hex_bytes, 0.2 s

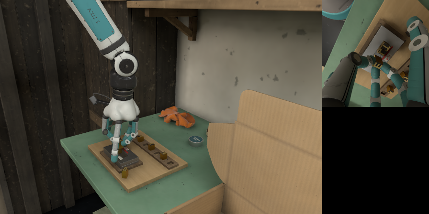R -120 393 707, -9 100 3, 96 8 28, 11, tips 0 -13 145, 89 -29 146, 11 14 147, -6 9 145, -89 -29 145. Camera 478, 1 36 93, 100 -2 0

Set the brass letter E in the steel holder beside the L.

8108098367CB816850FFF800800800800800800800800800800800800800800800
